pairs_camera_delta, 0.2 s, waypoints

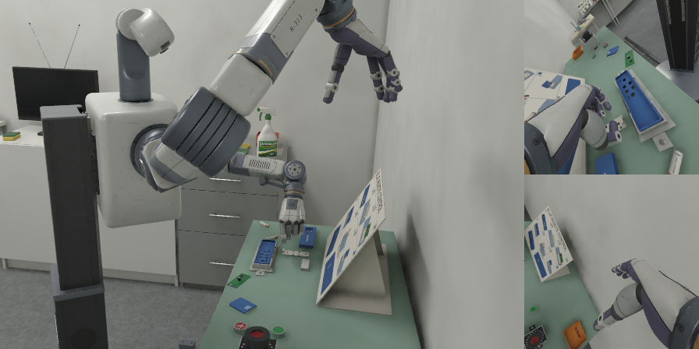R 171 -143 927, -3 95 31, 91 -10 39, 96, tips 15 -12 123, 21 106 124, 4 106 125, -13 107 122, -28 104 102. L 72 211 1594, -4 97 25, 14 -24 96, 12, tips 17 -28 106, 18 -66 107, 6 -43 75, -10 -40 66, -21 -39 59. Base. Camera 733, 3 -95 -31

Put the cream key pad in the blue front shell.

R: position x=+0 y=+0 z=+0 | L: position x=-2 y=+7 z=+2 rotation rx=+0.9 ry=-0.2 rz=-0.3 grip=+1 thumb thumb_x=+0 thumb_y=+0 thumb_z=+0 index index_x=+0 index_y=+0 index_z=+0 middle middle_x=+0 middle_y=+0 middle_z=+0 ring ring_x=+0 ring_y=+0 ring_z=+0 little little_x=+0 little_y=+0 little_z=+0 | base forward=+0 left=+0 turn_left=+0.0
